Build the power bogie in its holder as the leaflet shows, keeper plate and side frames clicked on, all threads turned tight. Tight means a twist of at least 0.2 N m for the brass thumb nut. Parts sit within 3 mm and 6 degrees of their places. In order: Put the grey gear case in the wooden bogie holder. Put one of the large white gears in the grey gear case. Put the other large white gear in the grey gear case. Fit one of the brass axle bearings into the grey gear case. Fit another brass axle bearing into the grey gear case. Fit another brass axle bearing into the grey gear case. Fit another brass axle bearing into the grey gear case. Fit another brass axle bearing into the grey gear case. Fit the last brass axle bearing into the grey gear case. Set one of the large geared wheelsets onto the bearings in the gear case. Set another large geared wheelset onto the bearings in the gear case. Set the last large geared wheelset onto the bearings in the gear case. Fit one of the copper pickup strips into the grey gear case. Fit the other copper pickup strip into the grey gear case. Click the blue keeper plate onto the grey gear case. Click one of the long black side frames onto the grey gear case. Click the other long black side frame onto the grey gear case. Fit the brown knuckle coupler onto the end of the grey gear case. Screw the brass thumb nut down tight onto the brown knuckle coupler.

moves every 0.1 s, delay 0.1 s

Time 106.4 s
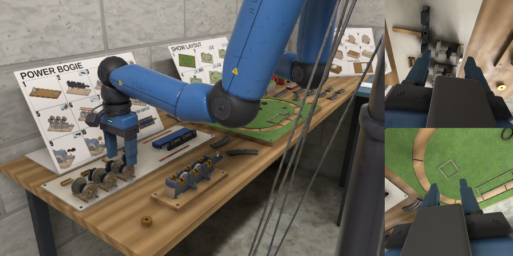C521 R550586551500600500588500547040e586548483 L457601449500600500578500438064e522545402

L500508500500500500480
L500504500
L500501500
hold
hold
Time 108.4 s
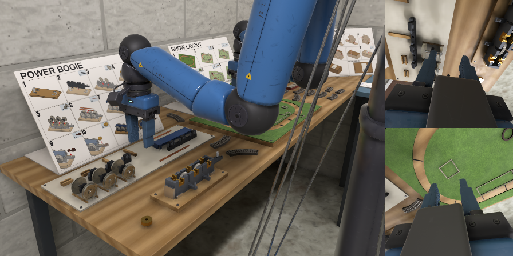C521 R550586551500600500588500547040e586548483 L471587449500600500578500438044e530547398

L486511499
L481511499
L480510499
L481510500
L485510500
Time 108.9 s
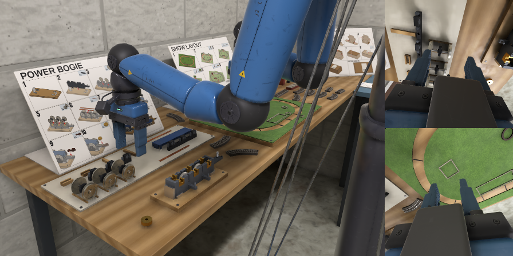C521 R550586551500600500588500547040e586548483 L463593448500600500578500438064e526546400

L489509500
L495505500
hold
L500500499
hold
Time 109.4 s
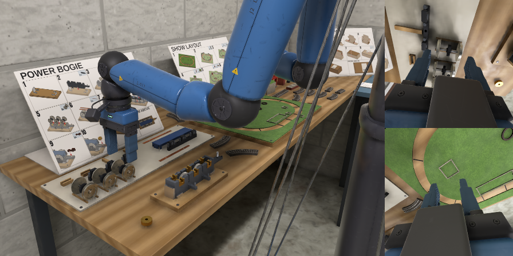C521 R550586551500600500588500547040e586548483 L458597448500600500578500438064e523545402

hold
hold
L500506500501501500500
L500511500
L500513500
L500512500
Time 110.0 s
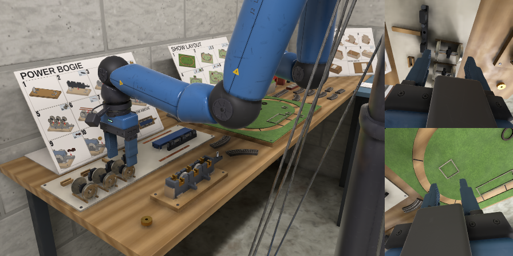C521 R550586551500600500588500547040e586548483 L458601448500600501578500437064e523545402

L500510500
L501507500500500500480
L500503500
hold
L500500500
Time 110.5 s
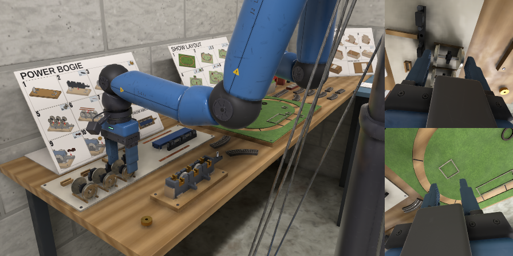C521 R550586551500600500588500547040e586548483 L458604448500600501578500437057e523545402

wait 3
L500500500500500500490
hold
hold
L500498500
L500486500
L501473500
L505462500
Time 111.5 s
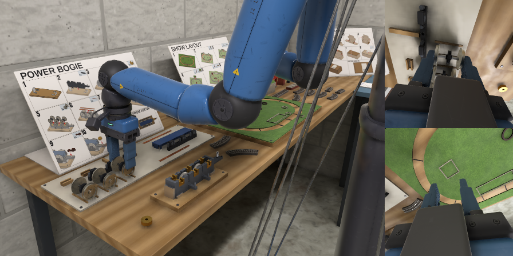C521 R550586551500600500588500547040e586548483 L458598448500600501578501437051e523545402

L510460500
L519474500
L529491500
L540499501
L548500501
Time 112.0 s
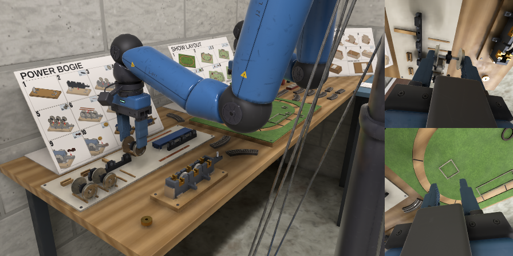C521 R550586551500600500588500547040e586548483 L468587448500600500578501437051e527546400

L555500500
L559500500
L557500501
L551500501
L542500500
